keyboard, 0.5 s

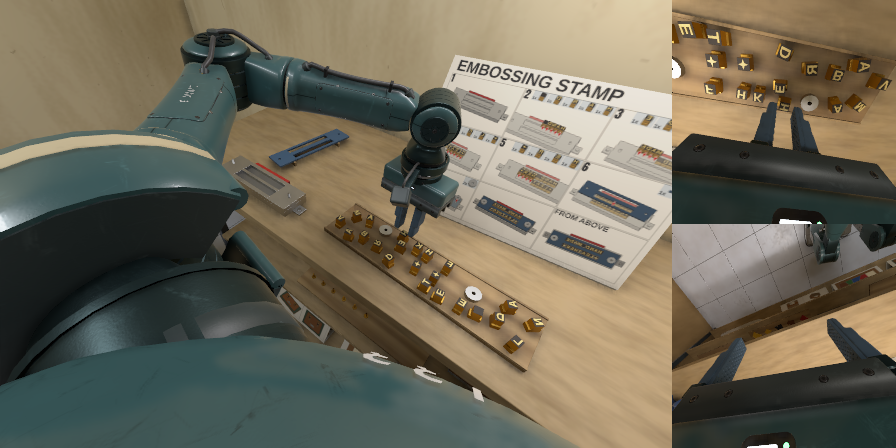R 438 177 -236, 0 100 0, -65 0 76, 110. L 133 382 355, 0 100 0, -70 0 72, 20. Base. Head 49 47. Camera 435, 0 73 68, 100 0 0

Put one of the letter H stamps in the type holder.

L> f12
